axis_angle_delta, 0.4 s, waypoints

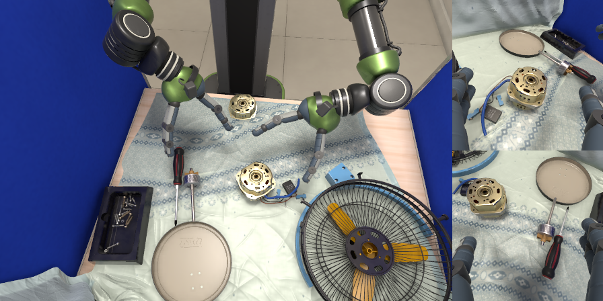R 572 -26 141, 58 30 -76, 60 -79 14, 126, tips 0 -75 146, 12 74 147, -12 74 147. L 583 163 124, 68 -59 -43, -61 -78 11, 126, tips 0 75 145, 12 -74 147, -12 -74 147. Camera 851 97 641, -45 -10 -89, -14 99 -4

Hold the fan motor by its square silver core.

right position: -0.9 0.8 -1.1; rotation: 0.56 0.36 -0.75 12.1
left position: -0.3 -0.4 -0.4; rotation: 0.05 -0.33 -0.94 3.2
